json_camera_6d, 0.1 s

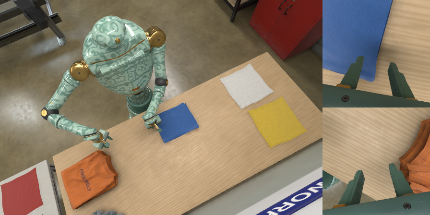R -349 235 1219, 25 41 88, -33 89 -31, 46. L -40 131 1346, 17 32 93, -89 46 1, 45. Base. Camera 2189, -9 -36 -93
{"right": {"position": [-0.349, 0.235, 1.219], "rotation": [0.908, 0.212, -0.362, -0.333, 0.889, -0.315], "gripper": 0.046}, "left": {"position": [-0.040, 0.131, 1.346], "rotation": [0.428, 0.828, -0.362, -0.887, 0.462, 0.009], "gripper": 0.045}, "base": [0.000, 0.000, 0.000]}

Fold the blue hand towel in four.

{"right": {"position": [-0.349, 0.235, 1.220], "rotation": [0.908, 0.213, -0.361, -0.333, 0.889, -0.314], "gripper": 0.046}, "left": {"position": [-0.036, 0.133, 1.355], "rotation": [0.428, 0.827, -0.364, -0.882, 0.470, 0.032], "gripper": 0.045}, "base": [0.000, 0.000, 0.000]}
